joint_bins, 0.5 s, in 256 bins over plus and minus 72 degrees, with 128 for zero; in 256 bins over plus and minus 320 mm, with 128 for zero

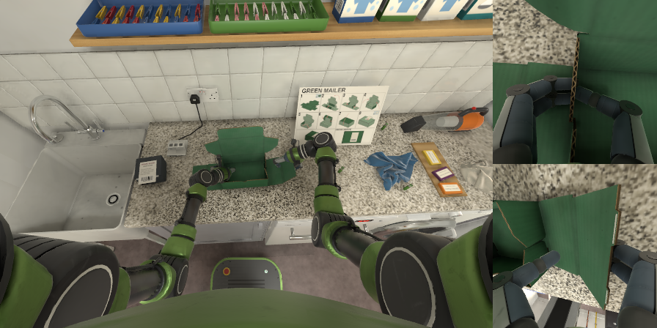R joints 10 16 73 55 -98 78, 562 -177 61, 6 28 -96, 8 -96 -27, 40, tips 0 -29 130, 12 29 131, -12 28 130. L joints -7 -2 83 48 -47 63, 583 114 10, 64 4 -77, 6 -100 0, 0, tips 0 6 127, 12 -9 129, -12 -8 128. Torso joints 816. Base. Head 0 60. Camera 96 -1 895, 50 0 -87, 0 -100 0

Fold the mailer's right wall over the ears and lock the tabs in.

113 115 157 130 140 138 81 128 128 128 128 128 128 128 128 128 128 128 128 128 128 128 1 128 128 128 128 128 128 128 128 128 128 128 128 128 128 128
